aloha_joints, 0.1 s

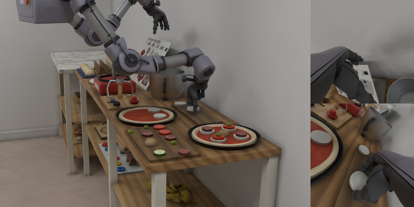R joints 21 21 74 54 -84 -71, 521 -336 44, 0 0 -100, 41 91 0, 48, tips 15 16 124, 23 78 125, 5 78 125, -11 40 59, -27 38 54. L joints 41 -12 97 155 95 -164, 650 114 344, 13 -2 -99, -92 -39 -11, 96, tips 15 12 123, 26 -105 124, 5 -106 125, -16 -106 122, -40 -102 103. Torso joints 577. Base. Camera -543 -1649 512, 53 81 -26, 84 -55 0
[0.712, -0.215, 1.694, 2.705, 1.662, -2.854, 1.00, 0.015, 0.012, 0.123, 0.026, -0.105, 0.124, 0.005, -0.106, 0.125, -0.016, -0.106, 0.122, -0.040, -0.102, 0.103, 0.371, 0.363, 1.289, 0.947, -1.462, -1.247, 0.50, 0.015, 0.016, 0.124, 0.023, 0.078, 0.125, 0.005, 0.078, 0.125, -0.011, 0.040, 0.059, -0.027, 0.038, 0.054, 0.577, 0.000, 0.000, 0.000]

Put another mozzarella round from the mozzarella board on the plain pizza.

[0.710, -0.215, 1.696, 2.704, 1.662, -2.855, 1.00, 0.015, 0.012, 0.123, 0.026, -0.105, 0.124, 0.005, -0.106, 0.125, -0.016, -0.106, 0.122, -0.040, -0.102, 0.103, 0.273, 0.413, 1.515, 1.012, -1.559, -1.182, 0.35, 0.015, 0.023, 0.124, 0.023, 0.075, 0.125, 0.005, 0.075, 0.124, -0.011, 0.041, 0.058, -0.027, 0.039, 0.052, 0.577, 0.000, 0.000, 0.000]
